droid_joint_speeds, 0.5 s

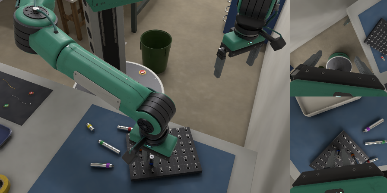R joints 92 18 -105 51 -79 80 -96, 782 -183 45, -1 -1 -100, -80 -60 1, 20. L joints 95 27 -86 79 93 -97 52, 679 137 179, 0 0 -100, 0 -100 0, 110. Torso joints 553. Camera 1105 -371 729, -59 30 -75, 44 90 1

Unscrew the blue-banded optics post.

[0.06, -0.01, -0.13, 0.01, 0.13, -0.05, 2.23, 0.82, 0.00, 0.00, 0.00, 0.00, 0.00, 0.00, 0.00, 0.00, -0.003]
